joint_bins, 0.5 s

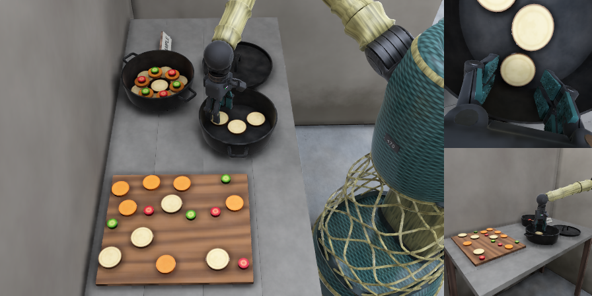R joints 150 70 23 126 -81 -73 100, 552 -412 867, 0 0 -100, 83 56 0, 68. Torso joints 538. Base. Camera 993 575 1993, -26 -57 -78, -91 42 0

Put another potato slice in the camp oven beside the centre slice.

113 92 157 107 160 131 97 154 128 128 128 128
